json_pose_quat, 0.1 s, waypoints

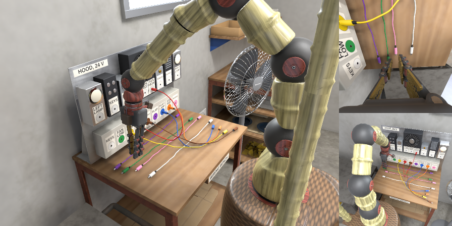R 533 130 97, 0 12 -99, -100 1 0, 19. Camera -63 692 679, 53 -71 -47, -81 -58 -4
{"arm": {"position": [0.533, 0.130, 0.097], "rotation": [0.043, -0.703, 0.709, 0.044], "gripper": 0.019}}

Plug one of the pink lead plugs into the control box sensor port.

{"arm": {"position": [0.533, 0.128, 0.093]}}
